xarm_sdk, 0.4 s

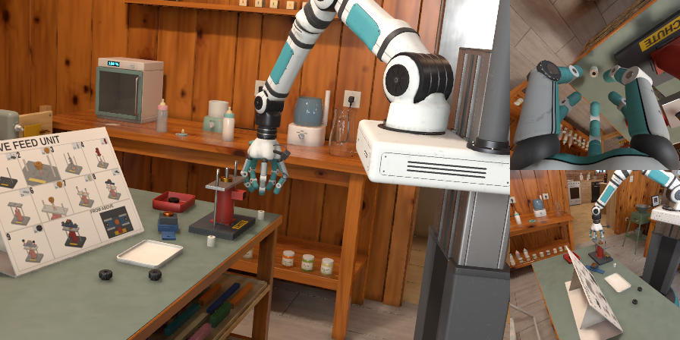R 393 -451 98, 0 1 -100, 97 -26 0, 56, tips 0 -43 147, 33 -10 147, 19 26 147, -19 26 147, -31 -10 147. Camera 313 1421 565, 6 -97 -22, -99 -7 8
arm.set_servo_cartesian([392.9, -450.8, 98.0, -179.8, -0.5, 75.0])
arm.set_gripper_position(298)
arm.move_thumb(0.0, -43.3, 146.8)
arm.move_index(32.5, -10.3, 147.3)
arm.move_middle(18.9, 25.7, 147.0)
arm.move_ring(-18.9, 25.9, 147.0)
arm.move_little(-31.1, -10.1, 147.1)

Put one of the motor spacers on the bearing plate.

arm.set_servo_cartesian([389.7, -450.4, 53.0, -179.9, -0.1, 75.0])
arm.set_gripper_position(181)
arm.move_thumb(0.0, -25.6, 145.8)
arm.move_index(23.2, -7.2, 146.3)
arm.move_middle(14.0, 19.0, 146.1)
arm.move_ring(-13.9, 19.1, 146.1)
arm.move_little(-22.2, -7.0, 146.2)
